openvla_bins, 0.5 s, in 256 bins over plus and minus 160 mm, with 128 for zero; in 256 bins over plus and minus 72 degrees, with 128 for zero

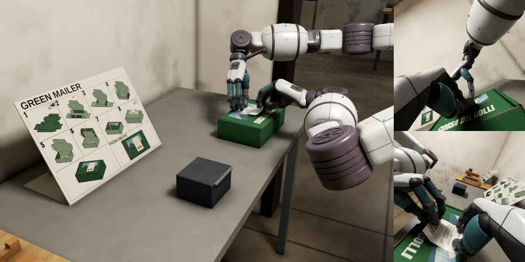R 171 -101 1411, 18 96 21, -51 27 -82, 29, tips 22 33 153, 30 83 154, 6 83 154. L 246 -97 1366, -62 44 65, 62 78 7, 0, tips 22 -47 153, 30 -65 155, 6 -66 155. Base. Camera 596, 0 -91 -42

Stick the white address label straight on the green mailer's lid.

128 129 128 128 128 128 69 128 128 128 128 128 128 128 128 128 127 131 130 111 139 104 51 128 141 127 128 117 128 128 118 128 128 128 128
